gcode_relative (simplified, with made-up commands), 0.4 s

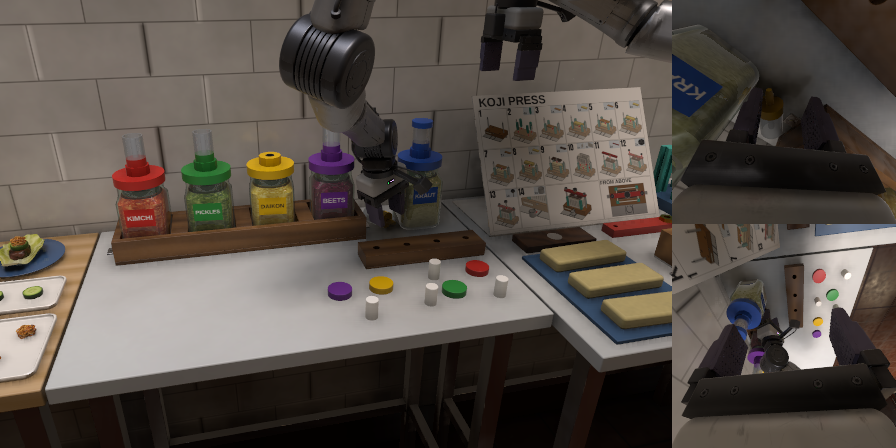R 160 -61 350, -1 1 -100, -98 17 1, 94. L 279 103 51, 6 -23 -97, -15 96 -24, 46. Base. Camera -560 677 515, 79 -43 -44, -47 -88 0

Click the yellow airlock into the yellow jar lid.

T2 G91 G1 X0.7 Y-2.3 Z-9.5
